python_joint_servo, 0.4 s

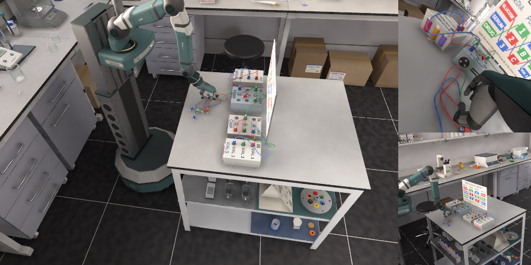R joints -9 59 121 -38 -6, 513 83 38, 2 -7 -100, 97 24 1, 10, tips 18 29 107, 18 65 108, 6 43 74. Torso joints 822. Base. Camera 1007 -1030 1173, -30 58 -76, 91 41 -5
arm.servo_j([-0.157, 1.023, 2.120, -0.656, -0.113])
arm.gripper.move(0.010)
arm.move_thumb(0.018, 0.029, 0.107)
arm.move_index(0.018, 0.065, 0.108)
arm.move_middle(0.006, 0.043, 0.074)
torso.move(0.822)
base.move(0.000, 0.000, 0.000)

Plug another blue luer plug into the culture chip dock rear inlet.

arm.servo_j([-0.157, 1.088, 2.079, -0.680, -0.112])
arm.move_middle(0.006, 0.044, 0.073)
